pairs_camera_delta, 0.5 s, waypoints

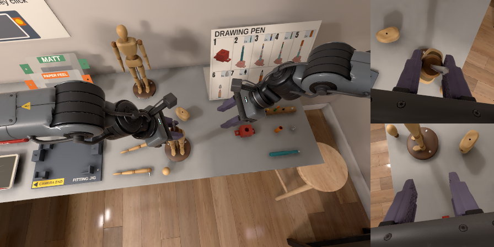R 125 -21 570, -54 37 76, -12 -92 36, 48. L -30 20 539, 50 13 86, 37 87 -34, 32. Base. Camera 1530, 0 -36 -93

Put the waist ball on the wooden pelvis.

R: position x=+0 y=+0 z=+0 rotation rx=+0.1 ry=+0.3 rz=+0.0 grip=+10 | L: position x=+0 y=+0 z=+0 rotation rx=+0.4 ry=+0.3 rz=+0.1 grip=+15 | base forward=-1 left=+0 turn_left=+0.0
